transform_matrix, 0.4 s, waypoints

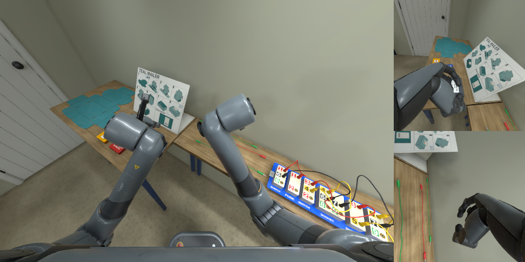R 502 -165 265, 17 -51 -84, 98 12 13, 7, tips 17 30 108, 25 63 109, 6 44 75, -13 40 66. L 504 173 255, 58 -41 -70, -43 -89 16, 7, tips 17 -30 108, 25 -63 109, 6 -44 75, -13 -40 67. Base. Head 0 48. Camera 129 0 622, 67 0 -74, 0 -100 0
right matrix: -0.036 0.984 0.173 0.502 0.854 0.120 -0.506 -0.165 -0.519 0.130 -0.845 0.265; gripper: 0.007; thumb: 0.017 0.030 0.108; index: 0.025 0.063 0.109; middle: 0.006 0.044 0.075; ring: -0.013 0.040 0.066
left matrix: 0.685 -0.435 0.584 0.504 -0.209 -0.886 -0.414 0.173 0.698 0.161 -0.698 0.255; gripper: 0.007; thumb: 0.017 -0.030 0.108; index: 0.025 -0.063 0.109; middle: 0.006 -0.044 0.075; ring: -0.013 -0.040 0.067
base: 0.000 0.000 0.000
head: -0.001 0.836

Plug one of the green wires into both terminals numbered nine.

right matrix: -0.035 0.984 0.174 0.501 0.854 0.120 -0.507 -0.165 -0.520 0.130 -0.844 0.265; thumb: 0.018 0.030 0.108; index: 0.026 0.063 0.109; middle: 0.006 0.043 0.074
left matrix: 0.685 -0.435 0.585 0.504 -0.209 -0.886 -0.414 0.173 0.698 0.161 -0.697 0.255; thumb: 0.017 -0.030 0.107; middle: 0.006 -0.043 0.074
base: 0.000 0.000 -0.221
